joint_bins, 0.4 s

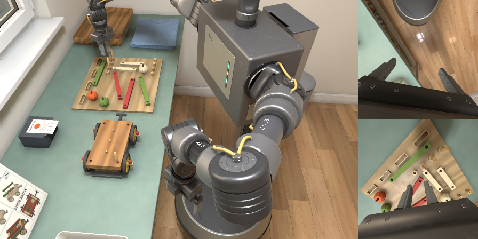R joints 111 70 -131 78 -71 12 -31, 443 -639 910, 0 1 -100, -79 -62 0, 30. L joints 114 45 -126 140 -65 -3 -157, 365 298 940, 0 0 -100, -41 91 0, 110. Torso joints 742. Base. Camera 527 727 1761, -23 -65 -72, -94 34 0

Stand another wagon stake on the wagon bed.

105 129 139 105 136 131 112 69 129 128 128 129 128 129 128 255 126 128 128 128
